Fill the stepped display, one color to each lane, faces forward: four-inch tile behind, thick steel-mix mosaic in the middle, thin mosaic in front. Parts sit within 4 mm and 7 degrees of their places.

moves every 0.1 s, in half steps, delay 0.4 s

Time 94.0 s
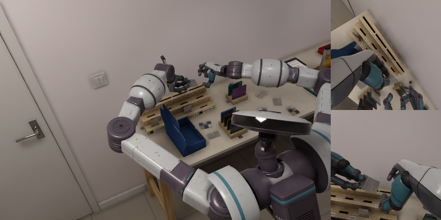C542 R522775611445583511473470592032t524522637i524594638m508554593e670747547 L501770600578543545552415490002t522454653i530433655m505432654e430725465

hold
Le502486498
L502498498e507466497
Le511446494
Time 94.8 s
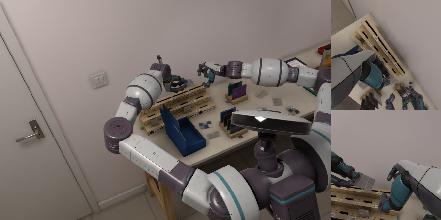C542 R522775611445583511474470592032t524522637i524594638m508554593e670746547 L498768598578543545552415490002t522454653i530433655m505432654e429721463

Le526444500
L500500500e526450500
Le516468498
L498500500500500500500
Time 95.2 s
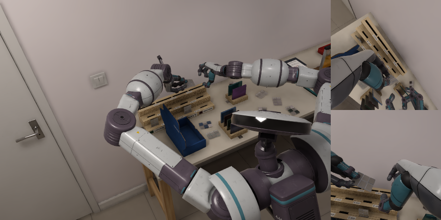C542 R522775611445583511474470592032t524522637i524594638m508554593e670746547 L498768598579542545552415490002t522454653i530433655m505432654e433708462

hold
hold
hold
R517508505 L498502500501506506500
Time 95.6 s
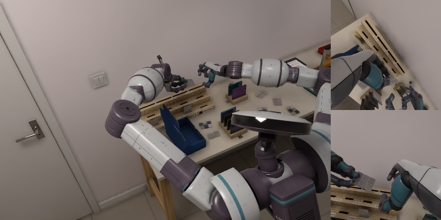C542 R522775611445583511474470592032t524522637i524594638m508554593e670746547 L498768598578543545552415490001t522454653i530433655m505432654e438699462

R537516512498498498500 L496506499500512510500
R562528520496494497500 L492514501500518516500
R579536526494492497500e555500470 L488518500498524524500e514498514
R590542530494494497500e560498467 L486520500498526526500e517496519
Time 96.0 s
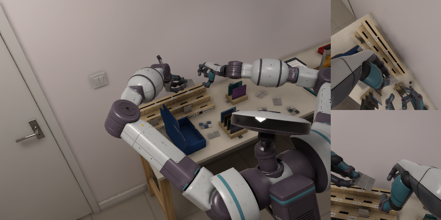C542 R522775611445583511474470592032t524522637i524594638m508554593e670746547 L497768598579542545552415490001t522454653i530433655m505432654e438699462

R591538528494494497500e558498466 L486518500498528526500e515500519
R591540526494492497500e552502467 L484520500498528526500e515502519
R591540528494492497500e548502467 L486520500500526526500e517498519
R591542528494492497500e543504470 L486520500500526526500e518494517
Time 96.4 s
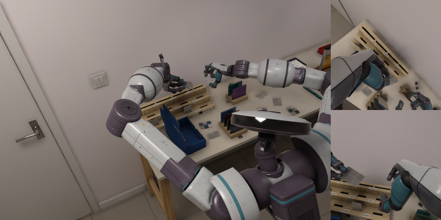C542 R534781615447584508470473591032t524522637i524594638m508554593e679747543 L495771598578552534560422482001t522454653i530433655m505432654e439699465

R591540528494492497500e537504473 L488520500498528526500
R591542528494494497500e535508473 L488520500498528526500
R590542530494494497500e528512476 L486522500500528526500e502520514
R589540528495492495500e523512479 L488520500500528526500e500520512
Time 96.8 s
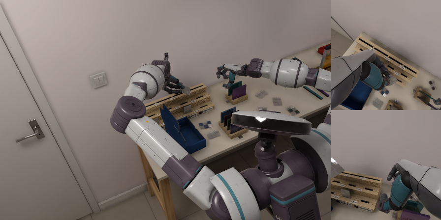C542 R554790621448586502465477591032t524522637i524594638m508554593e691747536 L492776597572567518569434470001t522454653i530433655m505432654e443699468

R589542528495492495500e521516481 L486524498498526526500
R589540528494492497500e517516484 L490518498500526526500
R593542529494492497500 L490520498500526526500
R591540528496492497500 L490520498498528526500
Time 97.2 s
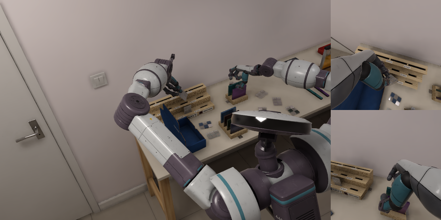C542 R574799627450587496460481590032t524522637i524594638m508554593e698749530 L488781596560580503572448454001t522454653i530433655m505432654e445700472

R588542530497494495500 L488522498498528526500e508506511
R588542530495494495500 L488524498498528526500e499518508
R587542528495492495500 L488524496500528526500
R583542527494492497500 L488522496500526526500
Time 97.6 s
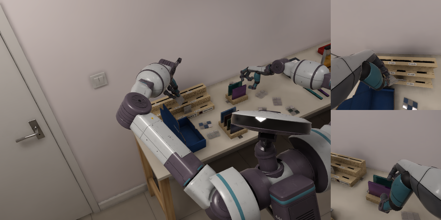C542 R594808633453588490454485588032t524522637i524594638m508554593e702753526 L485786595542590492570462440001t522454653i530433655m505432654e448701475

R575544524494492497500 L490522496498526526500
R550552516493490493500e472514522 L492524497498528526500e503510507
R521556507491486491500 L492530497498526524500e495520505
R500546502491488493500 L492544499499524522500e498524510
